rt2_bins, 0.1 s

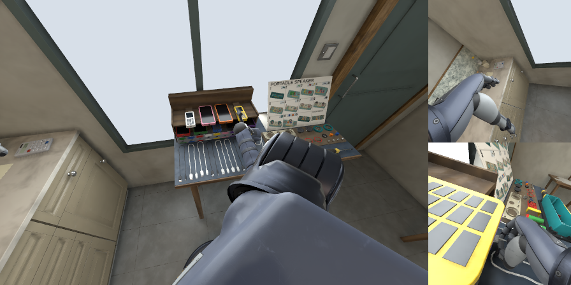R 296 -699 9, 27 -31 -91, -69 -72 4, 0, tips 16 42 105, 19 50 107, 7 45 63, -10 42 57, -21 41 51. L 606 61 455, 0 0 -100, -100 0 0, 96, tips 15 12 123, 21 -106 124, 4 -106 125, -13 -107 122, -28 -104 102. Base. Head -53 50. Camera 95 -60 691, 39 -51 -76, -79 -61 0

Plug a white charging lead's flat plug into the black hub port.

0 128 128 128 128 128 128 255 128 128 128 128 128 127 128 128 128 128 128 128 128 128 128 128 128 128 128 128 128 0 128 128 128 128 128 128 128 128 128 128 128 128 128 128 128 128 128 128 128 128
